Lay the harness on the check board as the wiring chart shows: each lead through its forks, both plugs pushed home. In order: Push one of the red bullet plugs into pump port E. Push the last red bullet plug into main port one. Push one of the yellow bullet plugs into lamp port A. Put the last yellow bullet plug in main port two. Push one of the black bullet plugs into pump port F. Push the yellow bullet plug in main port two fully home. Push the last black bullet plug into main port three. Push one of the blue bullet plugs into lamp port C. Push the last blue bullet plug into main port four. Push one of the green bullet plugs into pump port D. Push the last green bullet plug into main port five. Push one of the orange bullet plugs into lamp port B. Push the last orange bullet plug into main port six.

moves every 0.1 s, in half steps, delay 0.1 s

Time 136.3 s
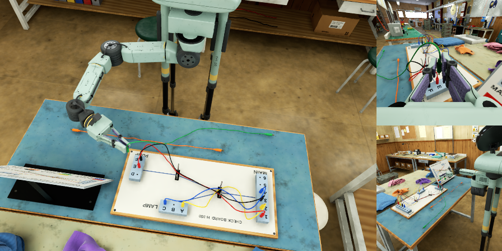C556 R452727373582512443443499418010e421720496

R538570461
R524558485500506497500
R509538498
R500520503500500500500
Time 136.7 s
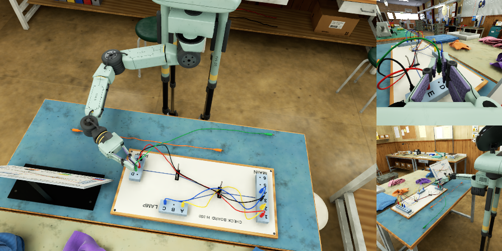C556 R460741363577510437436500423010e422728492

R497510503
hold
hold
hold
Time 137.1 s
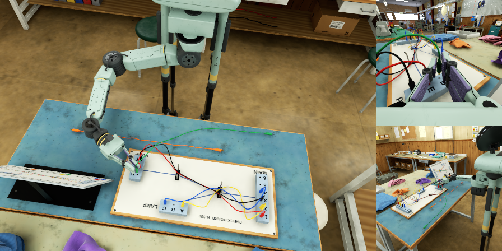C556 R460743364577510437436500423010e422730492

R500506500
R500512500
R500516500
R500514500
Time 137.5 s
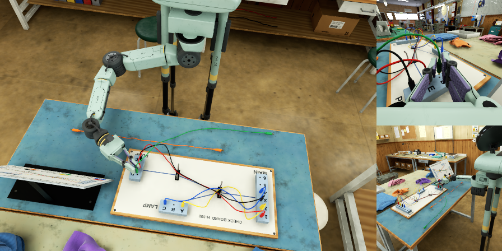C556 R460745364577510437436500423010e422731492

R500512500
R500510500
R500512500
R501518502
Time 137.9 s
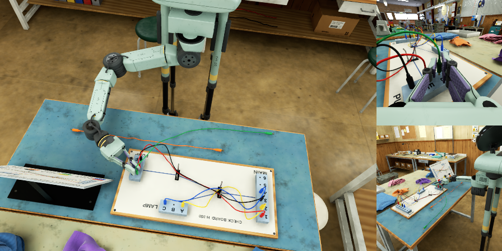C556 R460747364577510437436500423010e423733492

R501522502
R501524502
R500528500
R500530500
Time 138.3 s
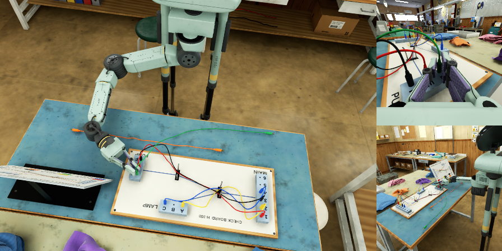C556 R459749364577508436436500423010e423735492

hold
hold
R501510502
R501500502
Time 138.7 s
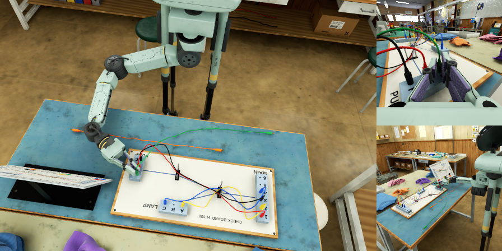C556 R459750364577508436436500423010e424736492

R501496502
hold
hold
R500500500500500500500
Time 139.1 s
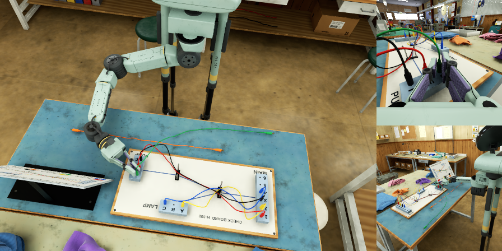C556 R460750363577510437436500423010e423734492

hold
hold
hold
R500500500500500500510
R500500500500500500506
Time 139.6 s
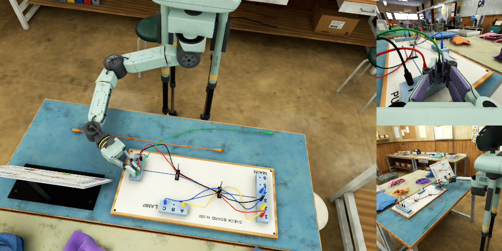C556 R460750363577510436436500423010e423734492

hold
hold
R492494506
R477480519506504501500
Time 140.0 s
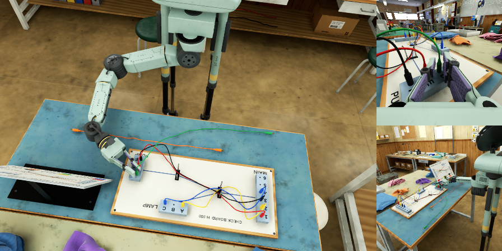C556 R460749363577510436436500423016e423734492

R463454530511510501500
R462422533517522499500
R480400524521532491500
R518394509521538478500
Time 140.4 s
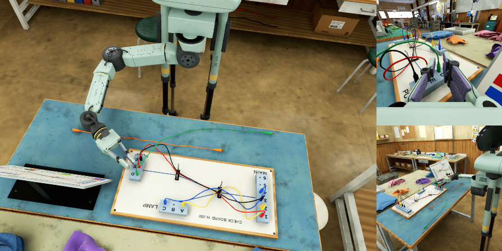C556 R453740369571515431430506429017e421725500

R555404494517540471500e504410546
R587428481514540466500e505426516
R605458474514536466500
R622482473515532465500
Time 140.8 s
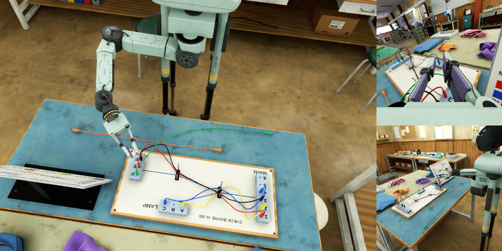C556 R466720367550513414416532456017e422703508

R626502478516530466500
R633516483519528466500
R629524488523526468500
R624526495529526469500
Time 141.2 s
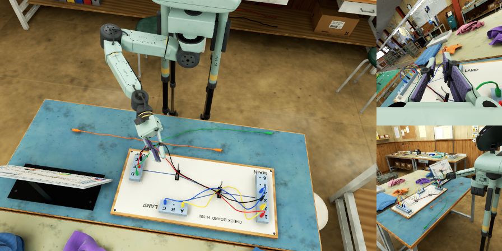C556 R489720363536514408419553477017e422698497

R626528503532528469500
R620528511534528472500
R618530518535526474500
R615528528538526474500
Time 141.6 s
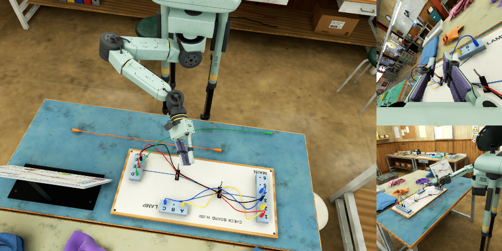C556 R518726364521531407433574510017e432689465

R616530538541526474533
R612528546542524476500
R610526553544522478500e589506394
R609524561543522480500e592528397
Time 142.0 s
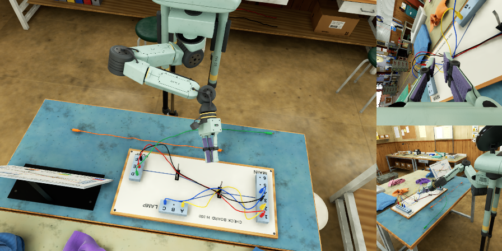C556 R542733373512554417452577543025e450687441

R605524566546522483500
R602520572546522486500
R599514574544524488500
R601510580545524489500e614498444
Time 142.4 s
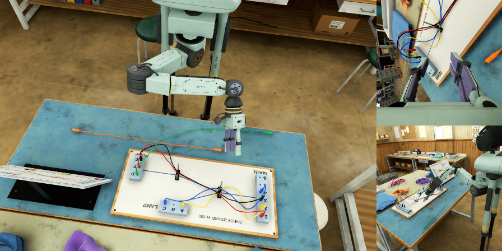C556 R561737385508574434468565569049e466690427

R602508582546524491500e614498454
R598504580545524492500e612496466
R599504584546524493500e611496475
R598502583545524495500e607498483
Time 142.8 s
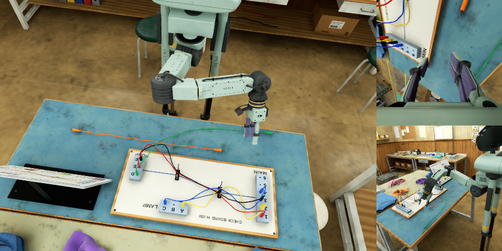C556 R585738404504593464489537592050e496689416

R595504582542524497500
R583506574537522498500
R568512561532518498500
R547522542523514500500
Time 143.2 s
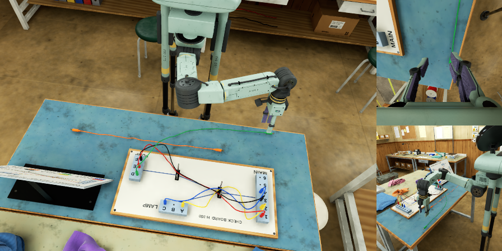C556 R604739421502600492506508599050e516692414

R527526524514508499500
R512522508
R499512498
R497506497
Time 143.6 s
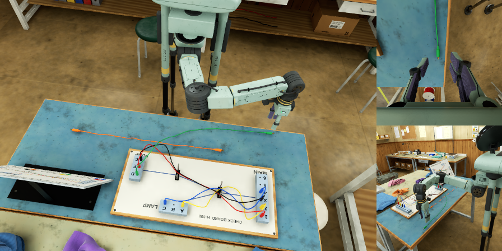C556 R609744426502600500511499599050e519696413

hold
hold
R499500498
hold
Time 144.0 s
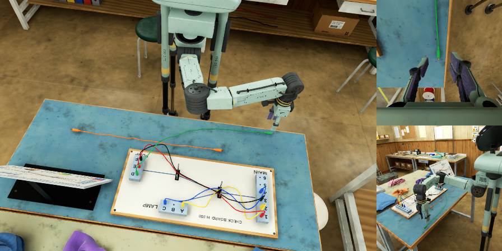C556 R609744425502600500511500599050e519696413

hold
R496528501499500496469e485508497
R491556502498498491500e468526492
R490572500498498488500e464542491
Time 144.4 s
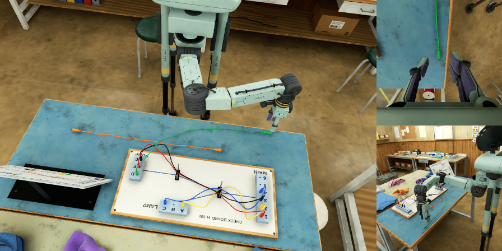C556 R608750425505600499510500599043e516699413

R490572500498498488500e465546492
R494554499499500493500e479530496
R498536501
R500520500
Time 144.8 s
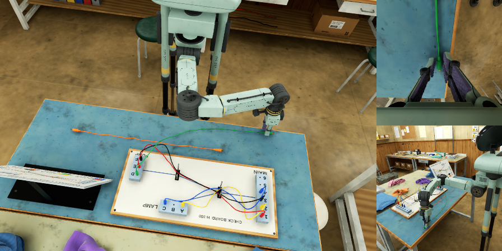C556 R607761425511599499510500599019e511705412

hold
R500502500
R500502500500500500481
hold
hold
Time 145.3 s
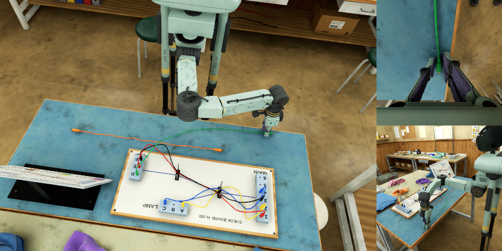C556 R607763425511599499510500599016e511706411

hold
hold
hold
hold
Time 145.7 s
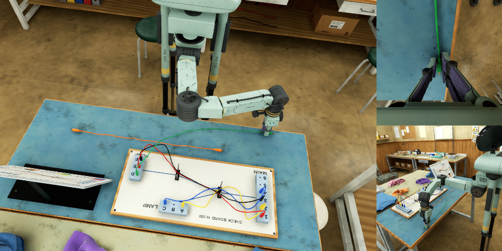C556 R607763425511599499510500599011e511706411

hold
hold
hold
R490476498500494500500
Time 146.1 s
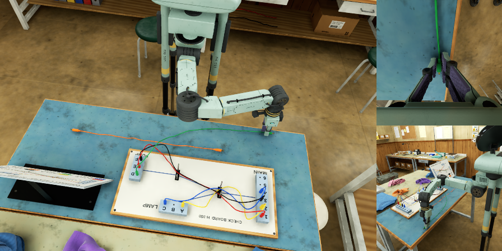C556 R607763425511599499510500599010e511706411

R474454490500486500500
R434454476500480497500
R393470460500476497500e384502512
R364478450502472496500e358508525
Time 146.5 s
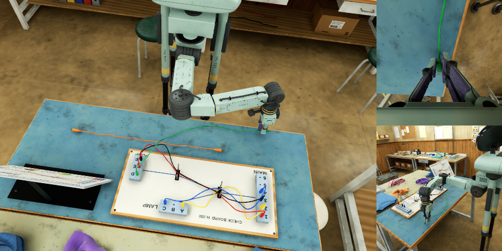C556 R594755421513599500497500600010e496705413

R358478448502470499500e357516536
R352480448502470499500e361524548
R351478446502470499500e372522558
R349478444502472499500e382522564
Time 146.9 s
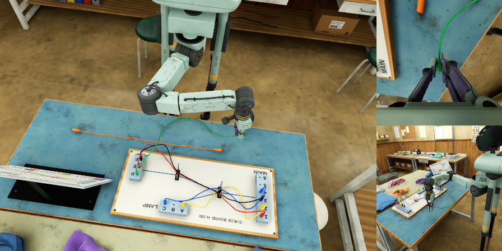C556 R563750409515599504475500597010e467709423

R352478445500478500500e399518566
R354478441500494503500e416502565
R353474436499508506500e421468571
R357474438499516508500e439456565
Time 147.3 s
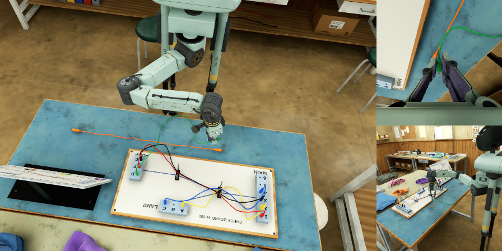C556 R532745397515599505469500595010e448709437

R362474434496516508500e453464556
R391478426499514506500e478462533
R422480414498512504500e502452509
R456482407498510504500e525462480
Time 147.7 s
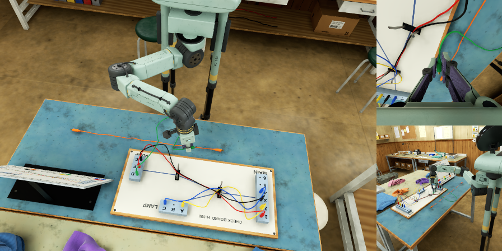C556 R509740382511599503479499598010e442701444

R480490408497508503500e538482461
R505510424498510507500e543492458
R530534445498514510500
R553550467496516514500
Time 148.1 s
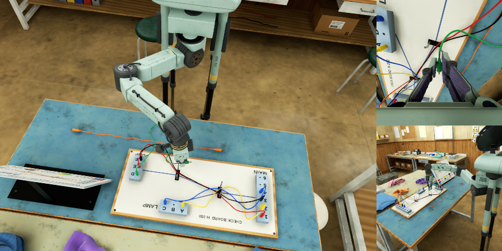C556 R507740368509600502485499599010e448698438

R566554477496518514500
R574526468498522510500e563496451
R579490449499526506500e584480448
R580464437498526501500e595474449
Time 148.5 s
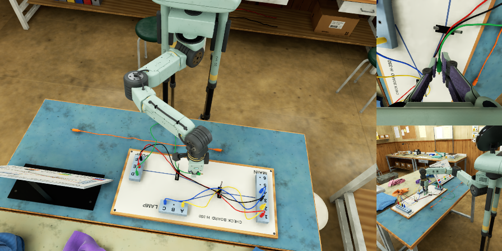C556 R523746359500600501502499600010e464698426

R586460438499522498500e602482451
R590472455499504498500e593486463
R595486474498484501500
R595496487498472501500
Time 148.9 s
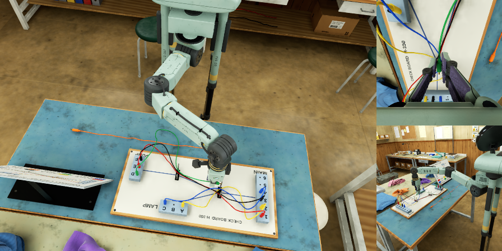C556 R539741350501600501508499600010e480695419

R592504493499468498500
R574534496499466498500
R554562500497468500500e528528487
R554564510499472498500e519526492
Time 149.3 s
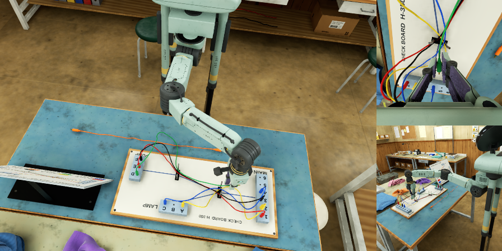C556 R556745348500600500485500599010e495697414

R564544525496480498500
R582508544483490495500
R595480557470494491500
R614470555460488486500
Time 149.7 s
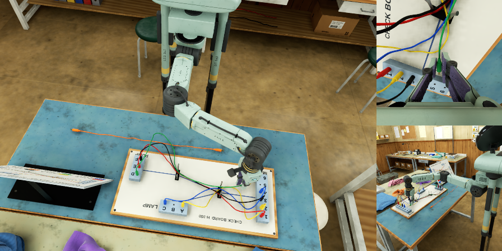C556 R574750356503599488473512595010e497700413

R630480546458478483500
R641490540463466483500
R638494540472456484500e546510493
R638494540476448486500e552512494
